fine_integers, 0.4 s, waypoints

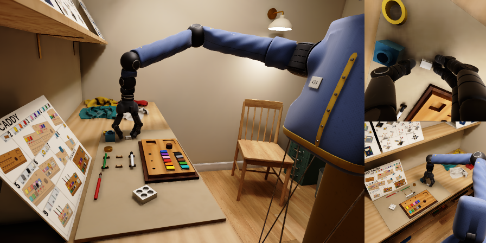R 857 -380 838, 0 0 -100, -85 -53 0, 43, tips 0 -34 177, 15 32 178, -15 32 178. Base. Camera 740 645 1237, -15 -94 -30, -99 13 8
85727,-38011,83845,-27462,15238,-50,4299,0,-3361,17665,1517,3187,17782,-1517,3188,17794,0,0,0

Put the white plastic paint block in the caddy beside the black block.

85692,-37979,83767,-27448,15232,-67,3168,0,-2661,17665,1517,2587,17782,-1517,2588,17794,-8,-1,-2
